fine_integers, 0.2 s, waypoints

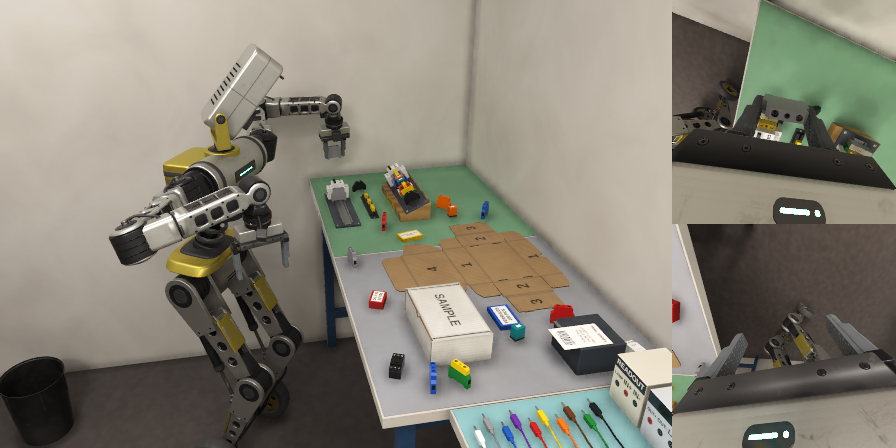R 311 -301 175, 0 0 -100, -67 -74 0, 110. L 151 607 153, -8 16 -98, 81 58 3, 55. Base. Camera 951 -1392 896, -34 83 -44, 93 36 -4
31104,-30103,17522,-29277,11355,-24,11000,15074,60721,15340,-13572,-26614,-1612,5469,0,0,0

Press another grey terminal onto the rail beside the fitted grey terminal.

31110,-30095,17486,-29275,11351,-12,11000,17930,55127,15872,-14227,-26282,-1575,4469,-2,-5,3
